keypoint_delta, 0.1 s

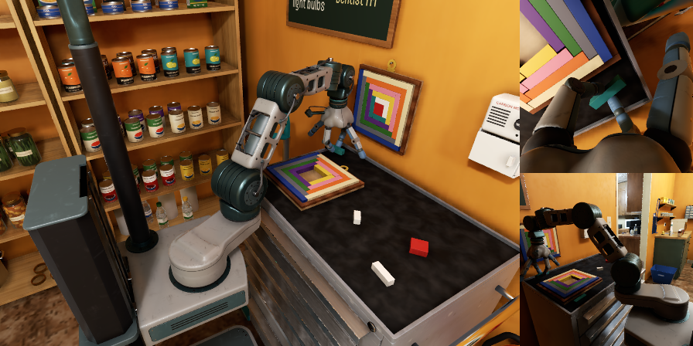R 261 549 1038, 5 100 6, 75 -8 65, 15, tips 0 -17 157, 117 0 144, 0 17 157, -115 0 145. Base. Camera 1567, -1 54 84, 100 2 0

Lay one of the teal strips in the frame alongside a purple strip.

R480496465507499513473501503t500502499i499500500m500497499r500500500
